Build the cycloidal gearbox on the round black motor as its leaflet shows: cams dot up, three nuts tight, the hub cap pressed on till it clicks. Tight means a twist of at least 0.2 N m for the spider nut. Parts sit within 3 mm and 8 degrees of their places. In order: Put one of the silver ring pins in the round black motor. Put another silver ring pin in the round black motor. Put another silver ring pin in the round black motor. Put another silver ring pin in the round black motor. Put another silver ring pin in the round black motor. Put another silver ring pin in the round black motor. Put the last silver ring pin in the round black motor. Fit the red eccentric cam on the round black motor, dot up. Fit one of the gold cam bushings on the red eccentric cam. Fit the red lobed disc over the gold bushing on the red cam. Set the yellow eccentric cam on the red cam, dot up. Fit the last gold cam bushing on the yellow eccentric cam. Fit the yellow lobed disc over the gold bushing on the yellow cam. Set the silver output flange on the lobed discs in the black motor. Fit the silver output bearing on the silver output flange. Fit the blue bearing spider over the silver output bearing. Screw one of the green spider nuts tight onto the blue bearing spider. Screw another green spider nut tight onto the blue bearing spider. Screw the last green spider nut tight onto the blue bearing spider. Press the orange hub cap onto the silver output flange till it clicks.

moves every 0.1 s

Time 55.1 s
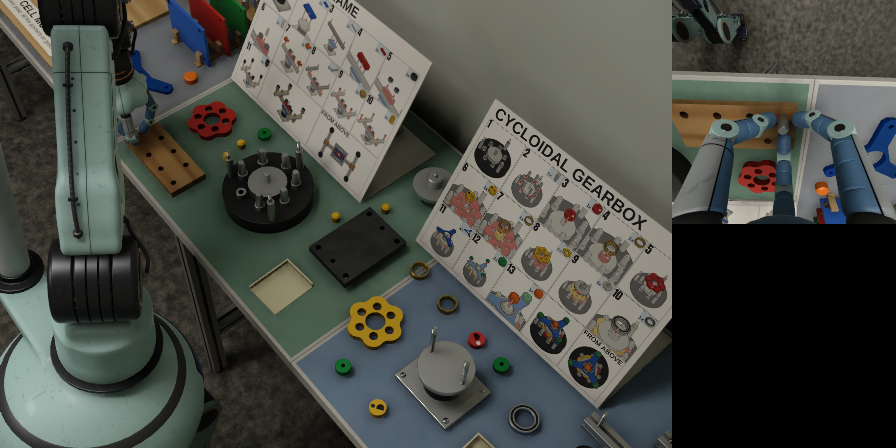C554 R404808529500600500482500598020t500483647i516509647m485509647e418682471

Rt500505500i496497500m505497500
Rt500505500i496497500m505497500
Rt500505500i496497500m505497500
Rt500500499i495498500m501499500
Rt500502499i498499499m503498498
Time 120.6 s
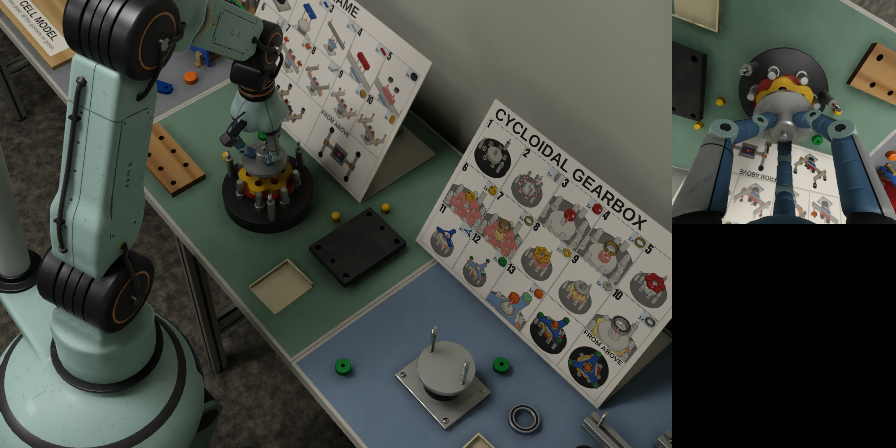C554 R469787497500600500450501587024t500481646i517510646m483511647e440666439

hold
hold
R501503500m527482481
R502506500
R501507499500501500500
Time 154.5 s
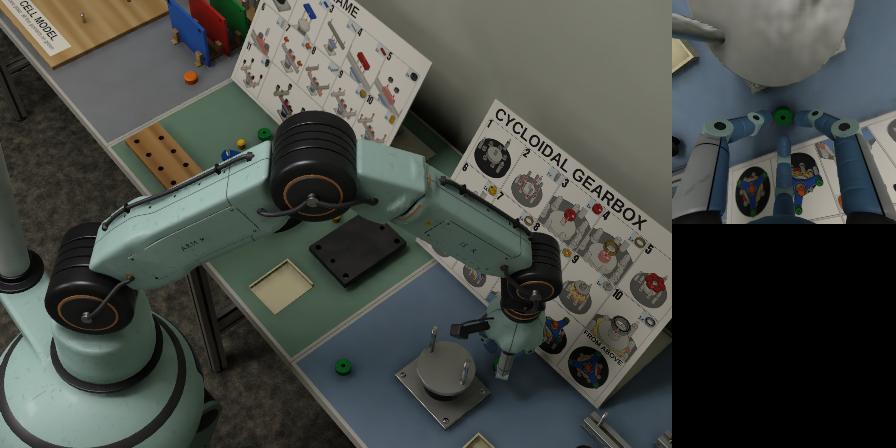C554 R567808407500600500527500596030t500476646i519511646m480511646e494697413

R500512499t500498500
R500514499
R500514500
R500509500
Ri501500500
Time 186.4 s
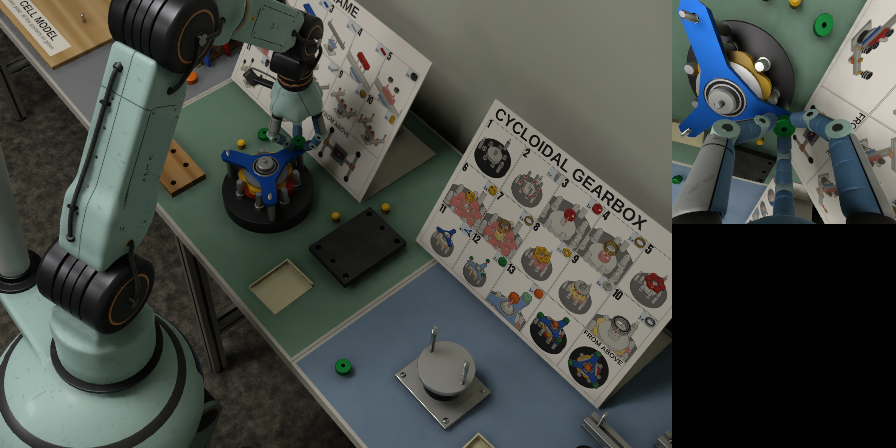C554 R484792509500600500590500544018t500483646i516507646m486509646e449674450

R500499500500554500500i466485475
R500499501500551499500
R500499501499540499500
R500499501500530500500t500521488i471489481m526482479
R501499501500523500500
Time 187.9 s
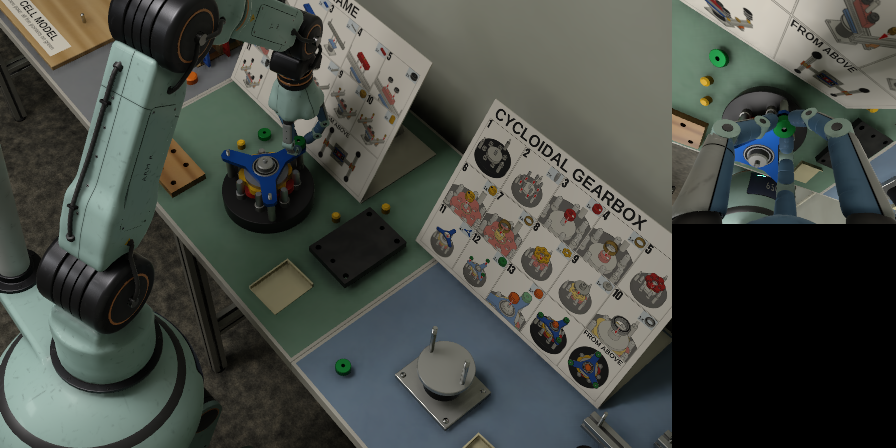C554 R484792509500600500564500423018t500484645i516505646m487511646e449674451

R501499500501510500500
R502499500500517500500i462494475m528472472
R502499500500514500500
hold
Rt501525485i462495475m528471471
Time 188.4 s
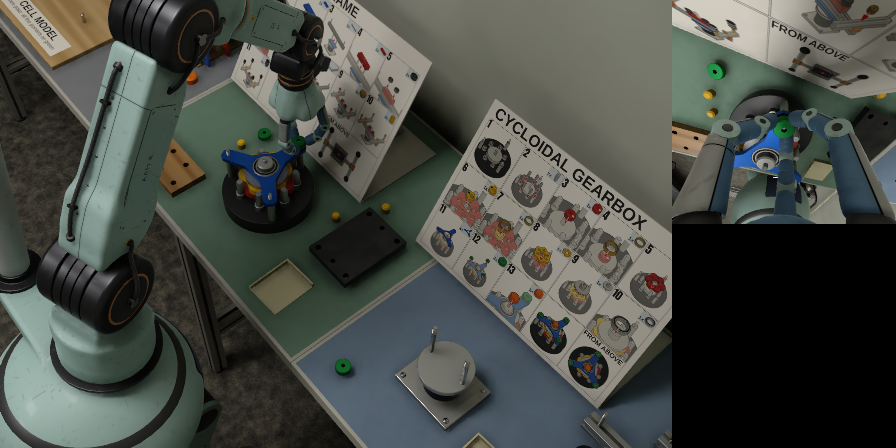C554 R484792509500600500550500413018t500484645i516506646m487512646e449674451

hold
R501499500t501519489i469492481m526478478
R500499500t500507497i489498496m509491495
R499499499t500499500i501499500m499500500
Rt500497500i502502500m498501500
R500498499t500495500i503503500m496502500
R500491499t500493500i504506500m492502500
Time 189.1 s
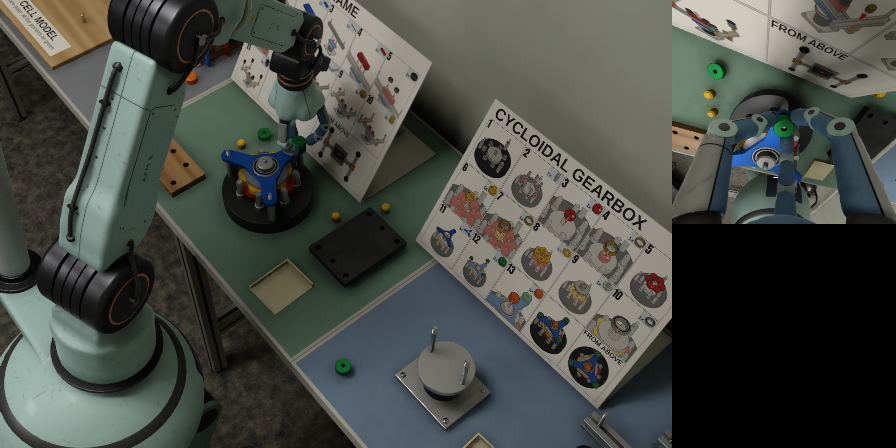C554 R484792509500600500549500413025t500480646i519507646m484513647e449674450

R501484495500498500500i504506500m493501500
R504485477500488500500i502504500m496499500
R508491458500477500500
R510500446500468500500
R511508441499462500500t500500501
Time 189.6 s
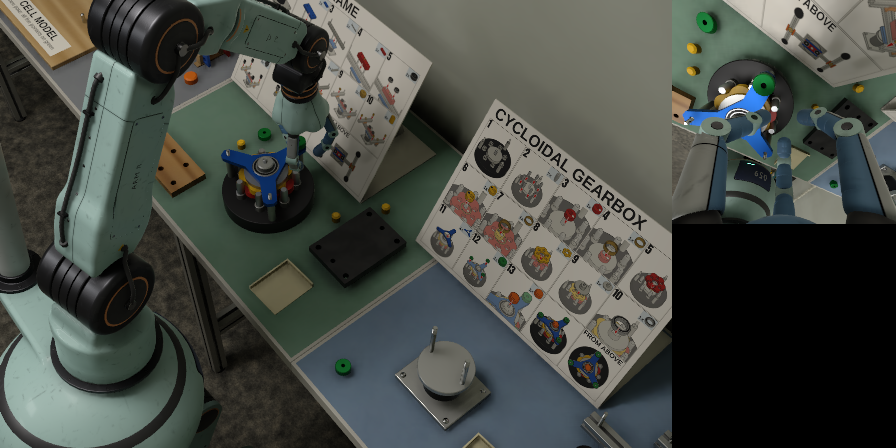C554 R487786493500600501573500432036t500474646i522513646m478513647e446668439

R512512439499456500500
R512513439499453500500
R511512440500452500500
R511512441500451500500
R511512441499450500500
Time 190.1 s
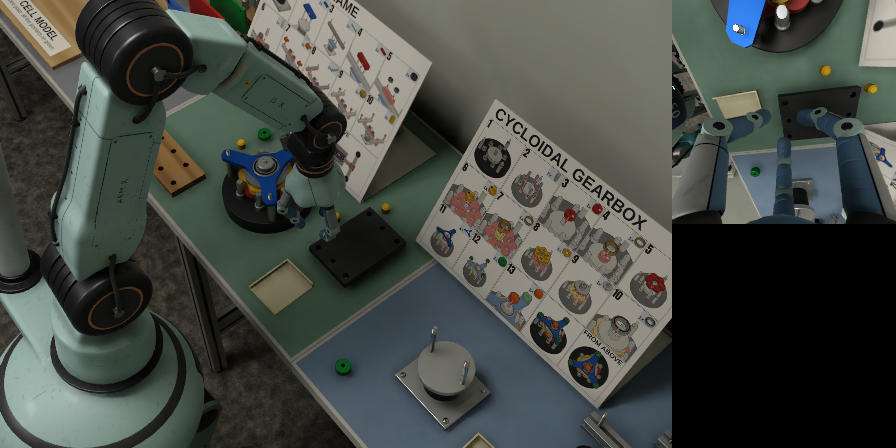C554 R494793460500600501599500512036t500474647i522513646m478513647e445664428

R512512441499450500500
R512513440499450500500
R512513440499453499500
R512512440499456499500
R511512442499460499500
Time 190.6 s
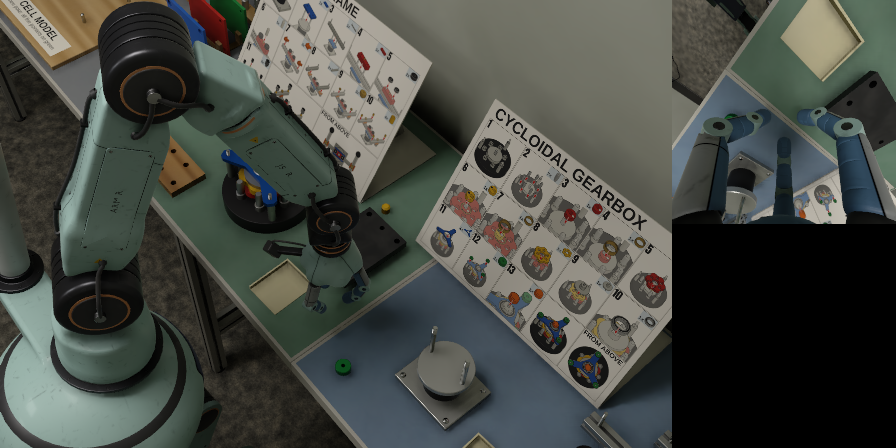C554 R500799428500600501554499584036t500474647i522513646m478513647e450665422

R510513449499468500500
R509513458499477500500
R507512472499486500500
R504511485499493499500
R502507494
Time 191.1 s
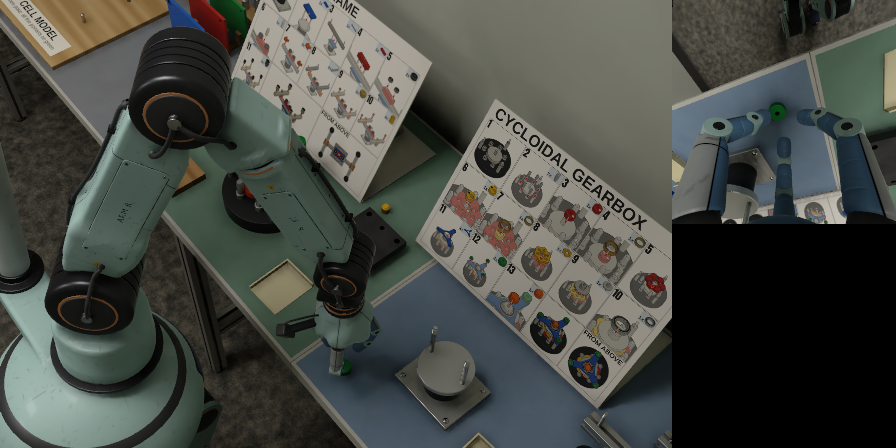C554 R504806408500600501519499598036t500474647i522513646m478513647e459668416

R500503498
R500500500499500500500
hold
hold
hold
hold
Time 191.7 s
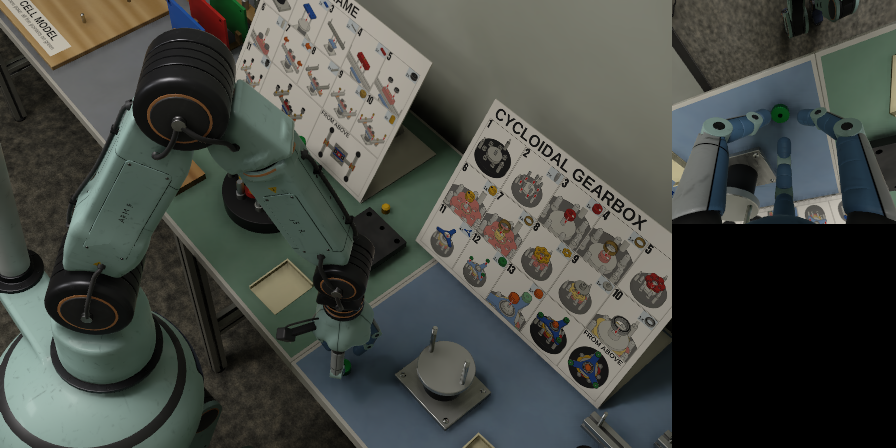C554 R504806408500600500518500598036t500474647i522513646m478513647e460668416

hold
R500501500
hold
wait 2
R501507498
R501515496
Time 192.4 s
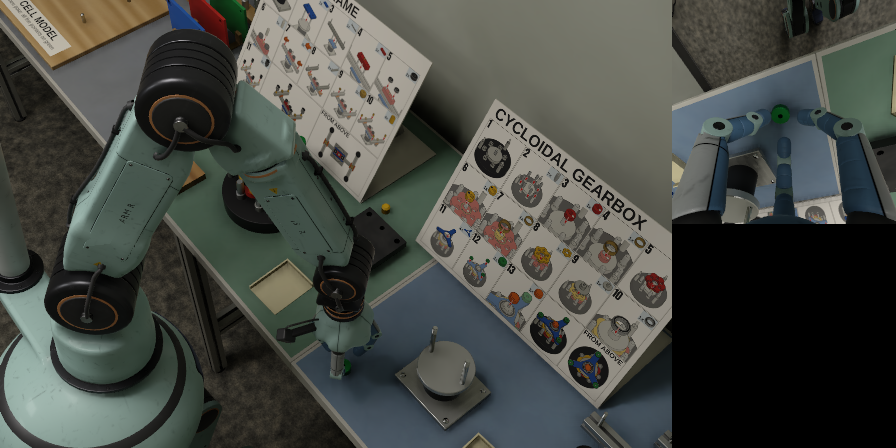C554 R504808408500600500518500598036t500474647i522513646m478513647e461669416

R500517497
R500515499
R500509500
R500503500
hold
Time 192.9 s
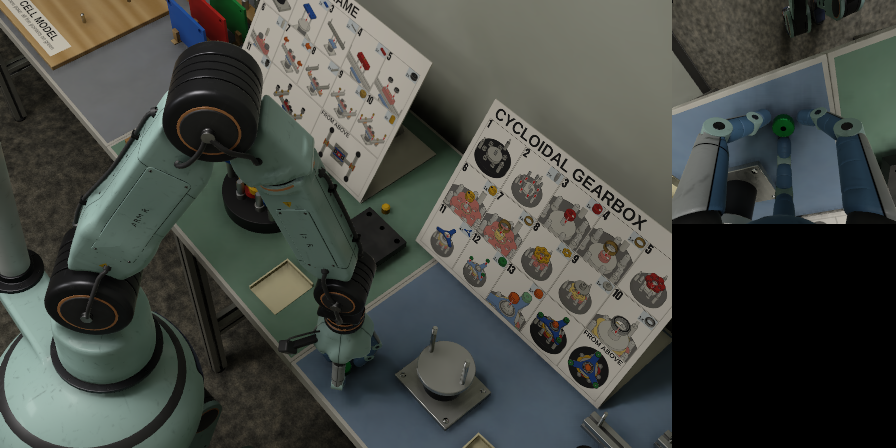C554 R504814407500600500518500598036t500474647i522513646m478513647e467672415

hold
Rt500506500i496498500m505497500
hold
Rt500506500i496497500m505497500
Rt500506500i496497500m505497500
Rt500506500i496497500m505497500
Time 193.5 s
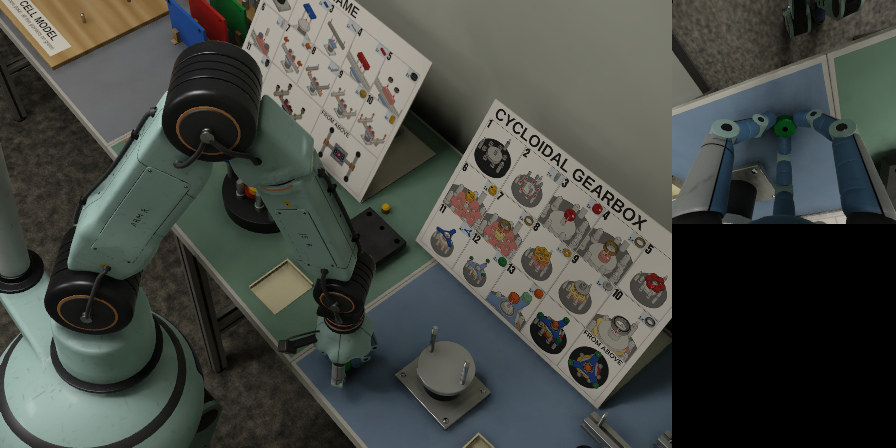C554 R504814407500600500518500598023t500482647i518510647m483510647e467672415

Rt500501499i498499500m501499499
Rt500505497i495497497m506496496
Rt500509495i490494494m511493493
R500499500t500512494i486492492m515491492
R500492500m514492493
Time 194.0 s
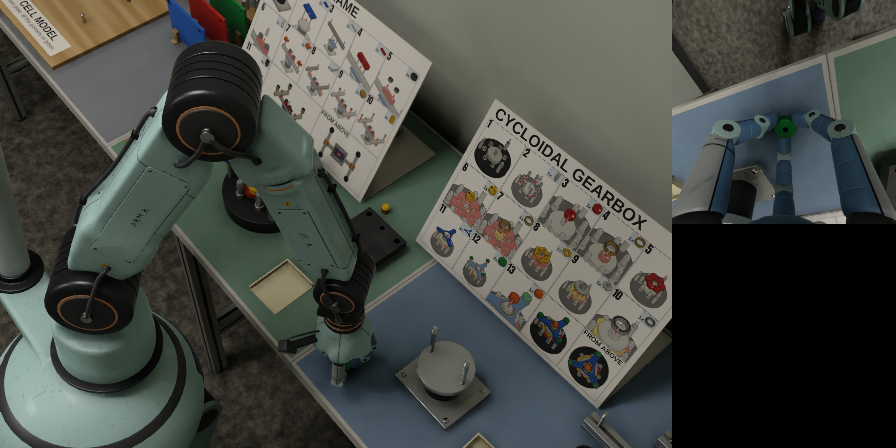C554 R504814407500600500518500598020t500483646i516509646m484509646e467672415

R499483502500498500500t500511495
R494476513500489500500
R488473527500478500500
R483477538500466500500
R480482544500458501500
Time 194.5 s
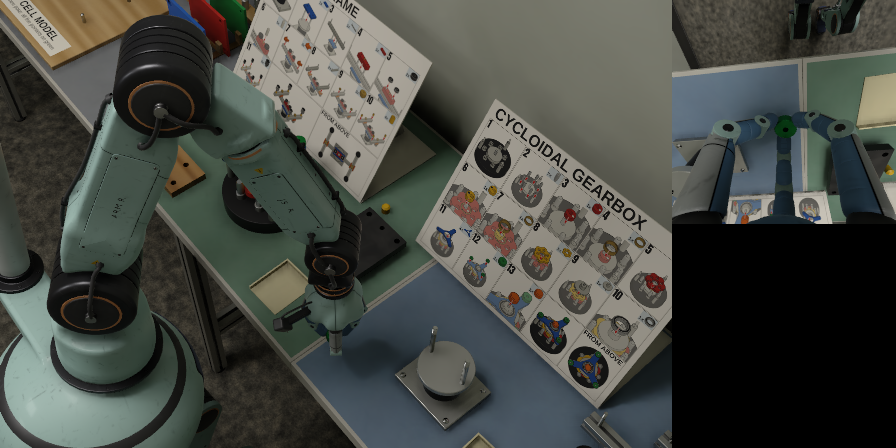C554 R500802417501600499487501599020t500484646i516509646m485509646e452665419

R480486545501454501500
R481488543501453501500
R483489540501454501500
R483489539501453501500
R484489539501453500500
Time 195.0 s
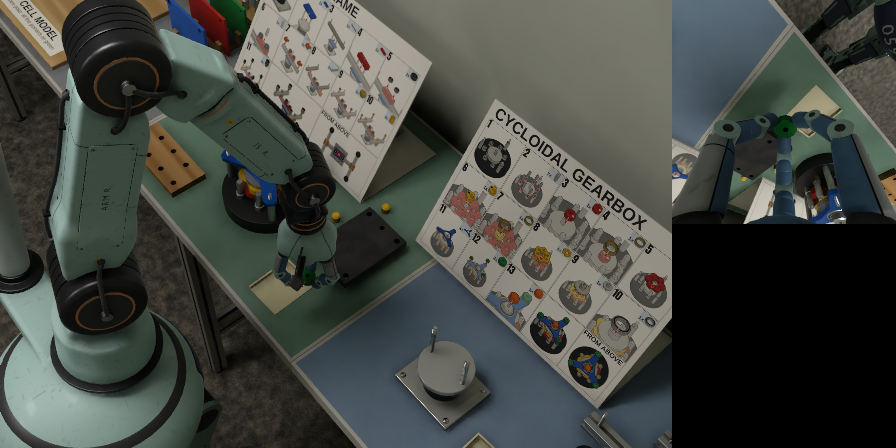C554 R489795440500600499416501555020t500484646i516509646m485509646e440662423

R483488539501453501500
R483488540501454501500
R482488542501453501500
R482488544501455501500
R482488544501457501500
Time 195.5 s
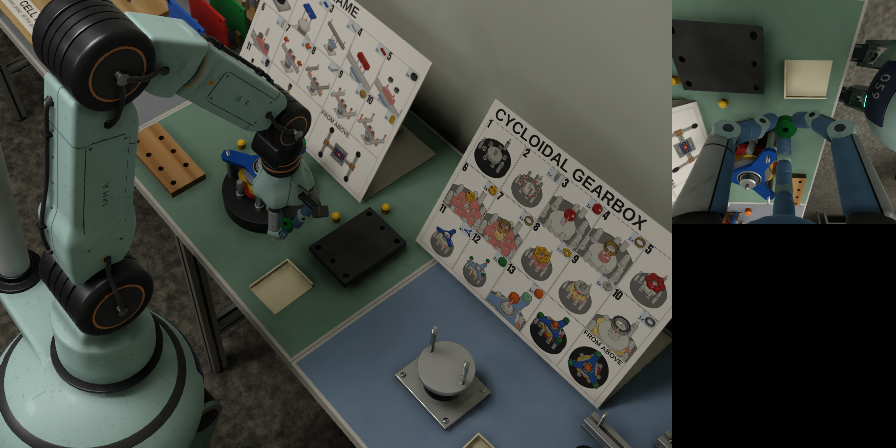C554 R480788463501600499404500471020t500484646i516509646m485509646e435661424

R483489540501465501500
R486492534501474501500
R490499524501484501500
R494504514501493501500
R498504506
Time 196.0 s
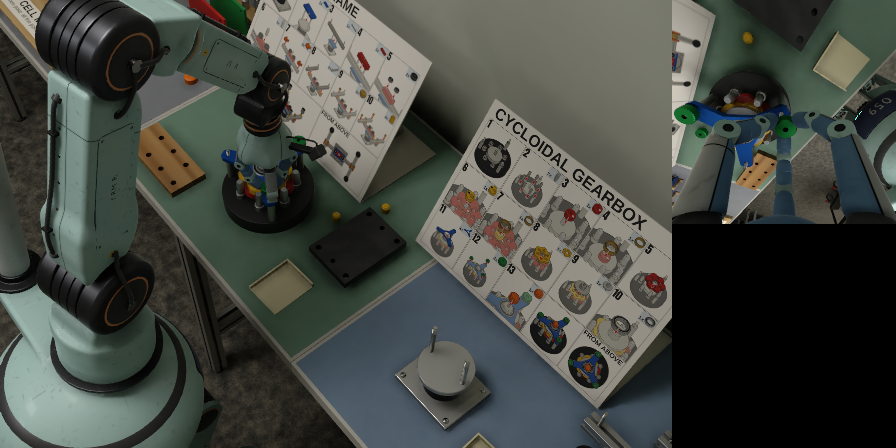C554 R473785478500600499424500435020t500484646i516509646m485509646e436662428

hold
Ri487492493m514494493
R500500500
hold
R501503501t500509496i488493494m512494494
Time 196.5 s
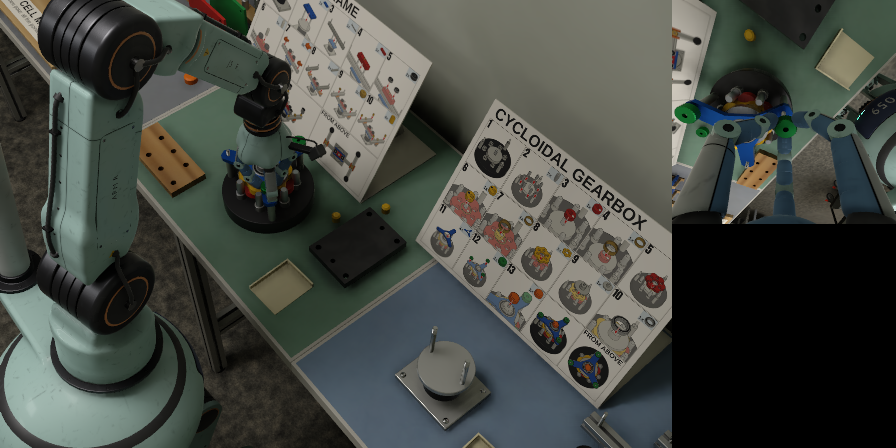C554 R473786479500600500424500434020t500484646i516509646m485510646e436662428

R501507502500499500500t500507498i490495496m510495496
R500508502t500507497
R500507501i490495495
R500507500
R500508499
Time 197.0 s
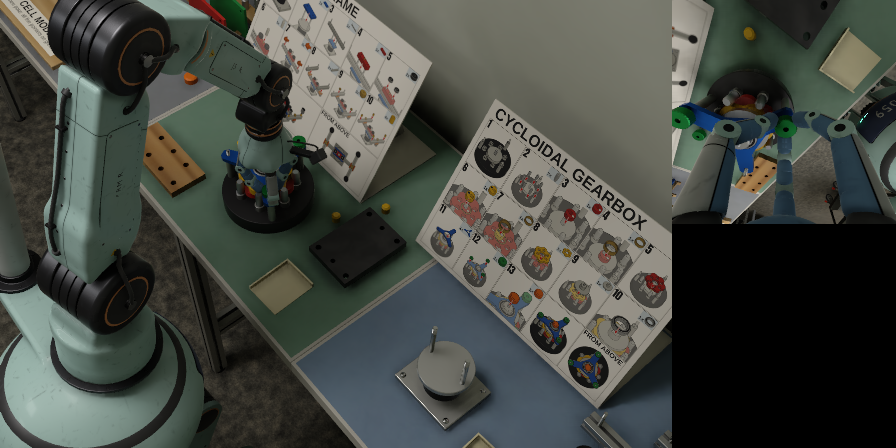C554 R473790479500600500425500434020t500484646i517509646m485510647e438663431

R500505500
R500502500
Rt500508496i489493494m511493494
Rt500509496i487493493m513492493
R500501500500504500500t500511495i485491492m515491492
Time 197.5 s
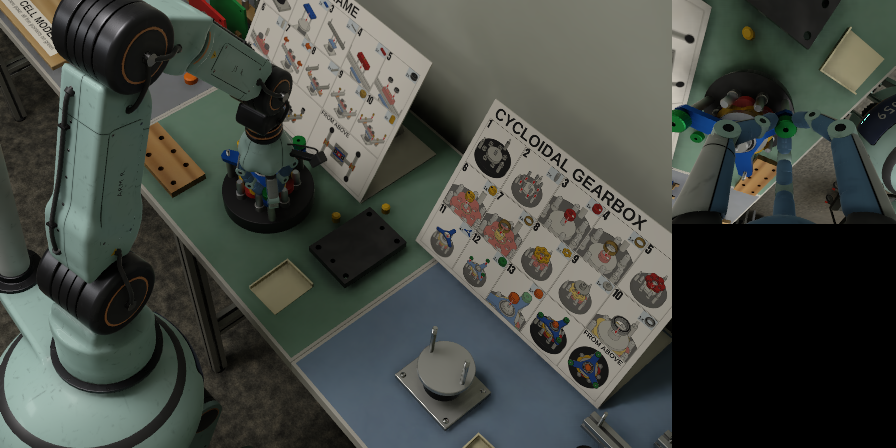C554 R473791479500600500425500434020t500484646i516509646m485509646e439664432

R500501500500523500500t500512494i484491491m516491491
R500501500500544500500
R500501500500554500500i483492491m516490491
R500500500500556500500
R499500500499556500500
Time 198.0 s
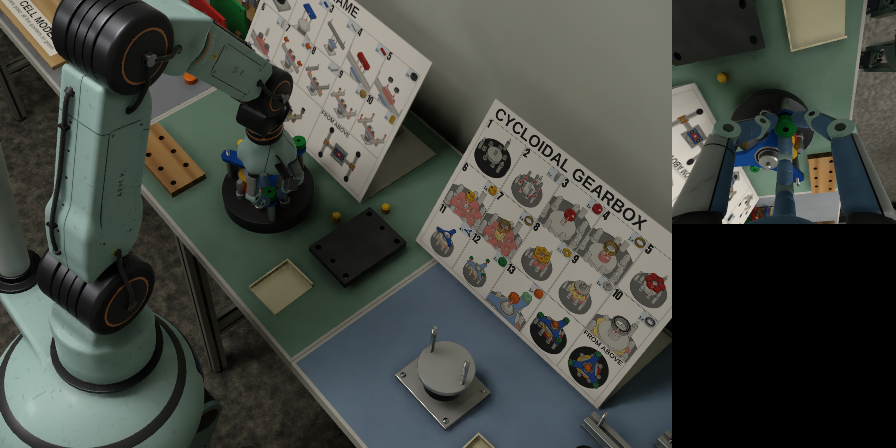C554 R473791479500600500401500513019t500484646i517508646m486510646e439663431

R499501501499555500500
R499501501500556500500
R500500501500557500500i482494491m514490492
R500501501500556500500
R499501501500556500500
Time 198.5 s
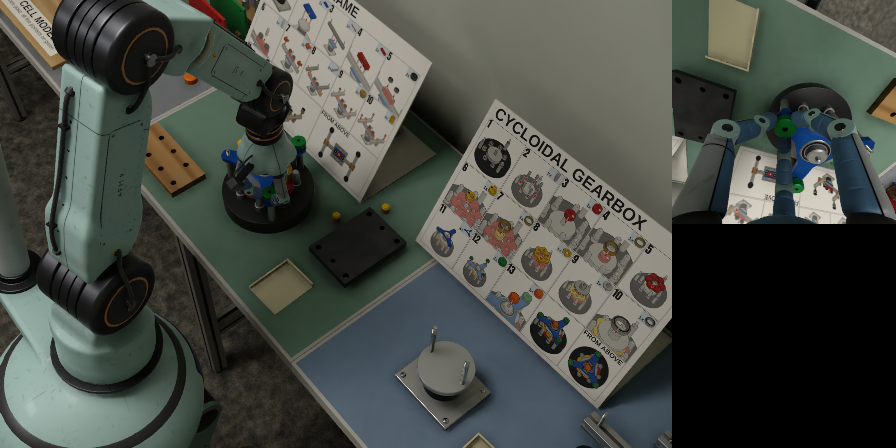C554 R473791479500600500460500592019t500483646i517508646m486508646e439664432

R500500502500556500500
R500500502500556500500
R500501502500556500500
R500501502500556500500
R500500502500556500500
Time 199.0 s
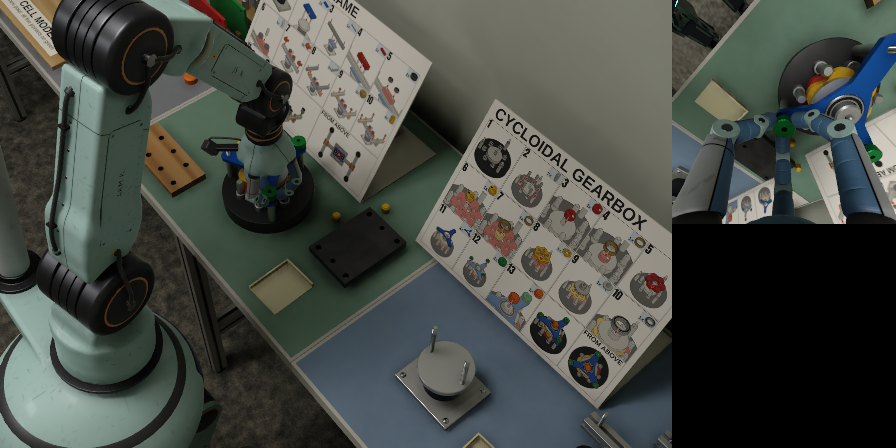C554 R473791479500600500559500581019t500482646i516508645m485507646e439664432

R501500502500556499500t500514494i484494492m515493492
R501501502500556499500
R501501502500557500500
R501500502500556500500
R501500502500555499500m517494492
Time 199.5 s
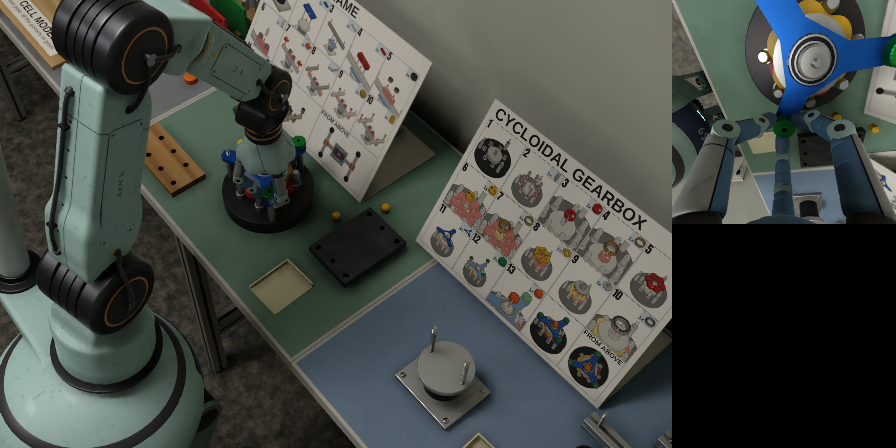C554 R473791479500600499600500491019t500483646i515509645m484507646e439664432

R501501502500556499500
R502501501500557499500i486492493m518493491
R502500501500557500500
R502500501501556500500
R502501501500556499500
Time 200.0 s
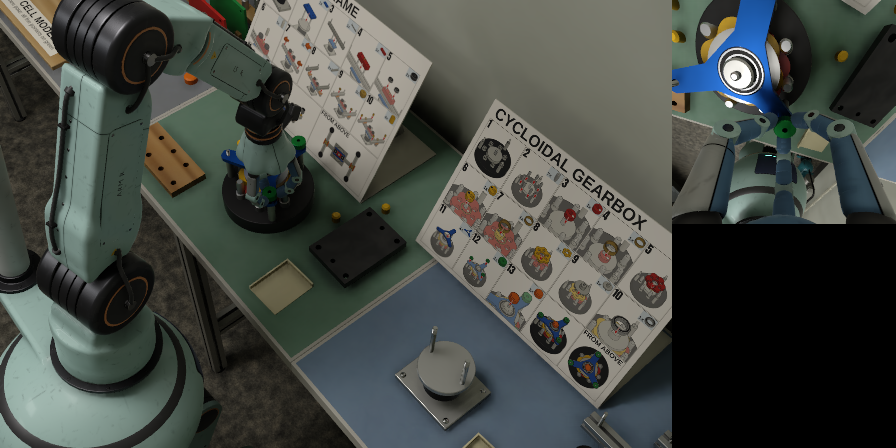C554 R473791479500600500542500409019t500483646i516508646m484509647e439664432

R501501501500556499500
R501501501500556499500
R501501500500552500500
R501501500500532500500i484492492m516490491
R501501500500513500500
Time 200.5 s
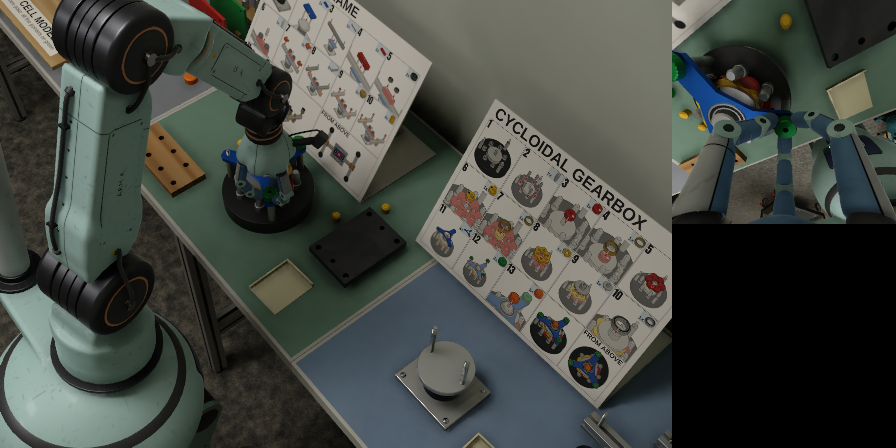C554 R473792479500600500464500407019t500484646i516509646m485510647e439664432

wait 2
Rt500509496i487494494m513492493
Rt500503499i496498498m504497498
Rt500499500i501500500m499501500
Rt500497500i503501500m498502500
Rt500495500i504502500m496502500
